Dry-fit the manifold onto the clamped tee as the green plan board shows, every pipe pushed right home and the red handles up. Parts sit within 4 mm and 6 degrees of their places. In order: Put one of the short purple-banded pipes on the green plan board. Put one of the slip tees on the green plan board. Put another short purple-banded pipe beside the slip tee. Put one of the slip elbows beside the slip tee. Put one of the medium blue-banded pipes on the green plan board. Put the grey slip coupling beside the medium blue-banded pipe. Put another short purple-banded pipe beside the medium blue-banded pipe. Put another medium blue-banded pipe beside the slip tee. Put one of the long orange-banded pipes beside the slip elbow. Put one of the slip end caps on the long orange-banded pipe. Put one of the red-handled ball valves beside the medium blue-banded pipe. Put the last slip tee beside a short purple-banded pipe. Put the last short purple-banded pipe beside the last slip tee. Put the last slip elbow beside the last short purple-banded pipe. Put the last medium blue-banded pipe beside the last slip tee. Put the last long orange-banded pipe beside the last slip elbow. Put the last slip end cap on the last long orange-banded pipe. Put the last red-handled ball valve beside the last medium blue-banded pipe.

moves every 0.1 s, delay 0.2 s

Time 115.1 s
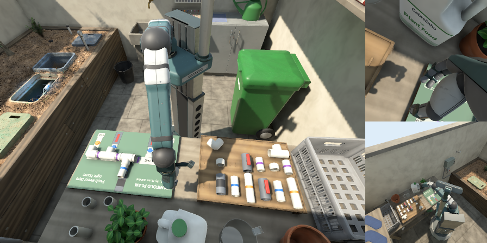C552 R492683315528580553462560430046t515516624i524577625m507577625e479568377

R547492498500544500500
R551492499500544500500
R554491499500543500500
R551491499500536500500
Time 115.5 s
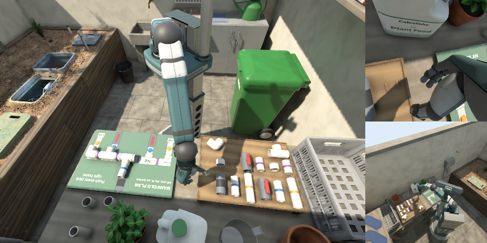C552 R513680313555580526428560466046t515516624i524577625m507577625e488564380

R544493499500528500500
R533495498500519500500
R522496498500512500500
R511497499500506500500
